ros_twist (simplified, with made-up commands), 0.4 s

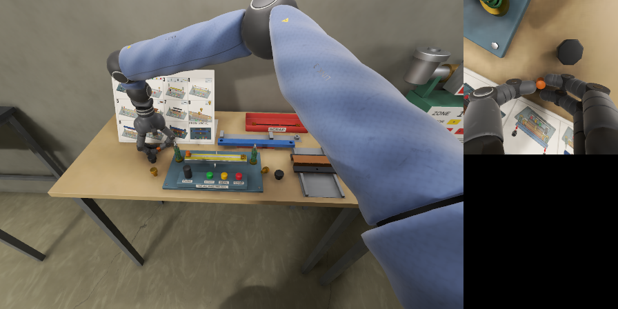R 787 258 2, 0 0 -100, -39 92 0, 9, tips 0 -19 159, 15 15 160, -15 9 160. Base. Head -4 43. Camera 140 -7 572, 72 -5 -69, -7 -100 0

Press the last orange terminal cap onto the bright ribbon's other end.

twist: {linear: {x: 0.000, y: 0.000, z: 0.001}, angular: {x: 0.00, y: 0.00, z: 0.00}}
gripper: {position: 0.000}
thumb: {thumb_x: 0.000, thumb_y: 0.025, thumb_z: -0.010}
index: {index_x: 0.000, index_y: -0.022, index_z: -0.008}
middle: {middle_x: 0.000, middle_y: -0.006, middle_z: -0.008}
cmd_vel: {linear: {x: 0.000, y: 0.000}, angular: {z: 0.000}}
head: {pan: 0.00, tilt: 0.00}
